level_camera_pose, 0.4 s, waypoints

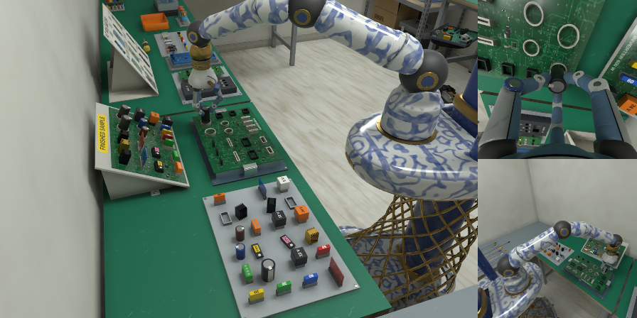R -124 617 1058, -1 100 0, -100 -1 -3, 24, tips 0 -20 146, 18 10 147, -18 10 146. Base. Camera 697, -1 62 79, 100 2 0
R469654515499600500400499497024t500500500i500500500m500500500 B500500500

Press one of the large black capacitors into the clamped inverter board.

R469655514499600500400499497010t500509496i486493493m513493494
